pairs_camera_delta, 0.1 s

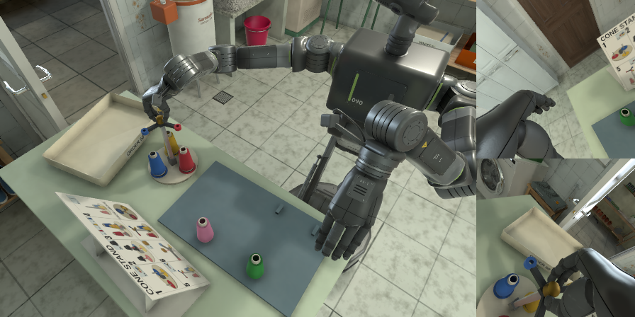R -251 -131 999, 1 63 78, -92 -30 26, 16, tips 14 30 124, 24 62 126, 6 61 125, -10 43 56, -22 42 51. L 189 129 612, 2 62 78, 56 -65 51, 96, tips 15 12 123, 21 -106 124, 4 -106 125, -13 -107 122, -28 -104 102. Camera 941, -1 -62 -78

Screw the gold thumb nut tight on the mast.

R: position x=-1 y=+0 z=+0 rotation rx=+0.0 ry=-2.1 rz=-2.8 grip=+2 thumb thumb_x=+0 thumb_y=+0 thumb_z=+0 index index_x=+0 index_y=+2 index_z=+0 middle middle_x=+0 middle_y=+1 middle_z=+0 ring ring_x=+0 ring_y=+0 ring_z=+0 little little_x=+1 little_y=-1 little_z=+1 | L: position x=+0 y=+0 z=+0
